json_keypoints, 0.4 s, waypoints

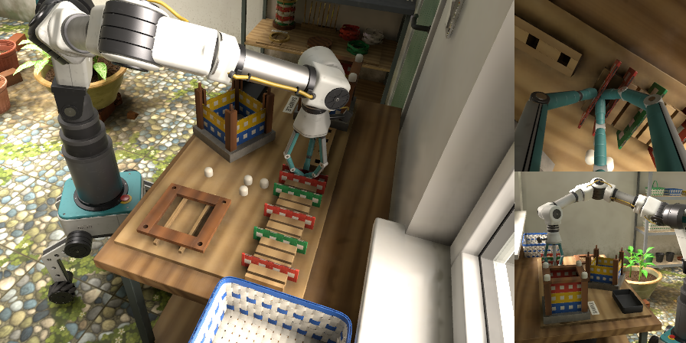R 619 -458 825, 3 5 -100, -50 -86 -6, 5, tips 0 -12 200, 6 4 200, -6 4 200. Base. Camera 330 -1150 1481, 17 73 -67, 98 -19 5
{"arm": {"points": [614.9, -463.9, 945.1, 625.1, -447.4, 826.0, 612.8, -468.6, 824.6], "thumb": [0.0, -11.6, 199.5], "index": [6.0, 4.0, 199.6], "middle": [-6.1, 3.8, 199.9]}, "base": [0.0, 0.0, 0.000]}

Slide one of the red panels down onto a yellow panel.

{"arm": {"points": [614.9, -463.9, 945.1, 624.0, -449.4, 825.9, 614.0, -466.7, 824.7], "thumb": [0.0, 2.5, 194.4], "index": [-9.1, -5.0, 192.3], "middle": [10.4, -5.7, 192.0]}}
